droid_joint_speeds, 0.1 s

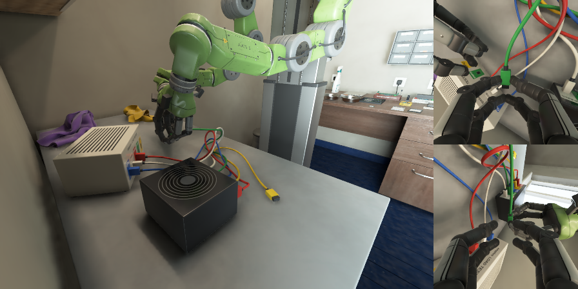R joints 9 -26 62 56 87 -84 -68, 559 -59 137, 47 78 -42, 0 47 88, 24, tips 18 -20 147, 18 20 147, -18 20 147, -18 -20 147. L joints -10 11 54 37 60 -112 -30, 603 10 123, 9 -41 -91, -18 89 -42, 10, tips 19 12 146, 18 -13 146, -18 -4 145, -18 5 145. Torso joints 743. Base. Camera 858 468 325, -63 -66 -41, -72 69 -2

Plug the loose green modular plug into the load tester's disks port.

[0.00, -0.01, 0.00, 0.01, 0.00, 0.00, 0.00, 0.81, 0.000, 0.000, 0.000, 0.000, 0.000, 0.000, 0.000, 0.000, 0.000, 0.000, 0.000, 0.000, -0.08, 0.50, -0.44, -0.18, -0.04, 0.28, -0.54, 1.00, 0.000, 0.000, 0.000, 0.000, 0.000, 0.000, 0.000, 0.000, 0.000, 0.000, 0.000, 0.000, 0.000, 0.000, 0.000, 0.00]
